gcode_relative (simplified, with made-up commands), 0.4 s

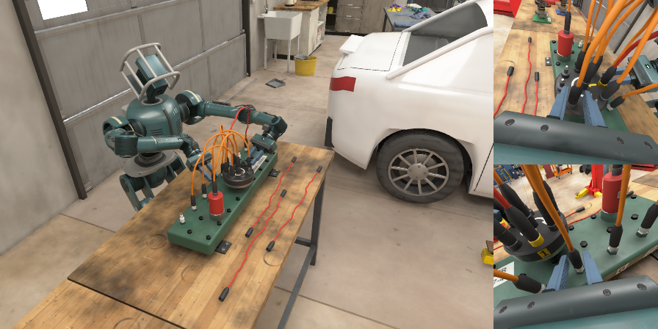R 492 -56 138, 86 -4 -51, -4 -100 0, 27. L 603 67 205, -6 -87 -50, -100 6 1, 27. Base. Camera 1467 -902 990, -57 63 -53, 75 66 -2

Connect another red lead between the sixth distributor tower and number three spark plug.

T1 G91 G1 X-37.6 Y1.6 Z17.2 A-1.5 B3.0 C0.5 S26.7
T2 G91 G1 X-9.5 Y50.2 Z21.0 A3.0 B-1.5 C0.0 S26.7
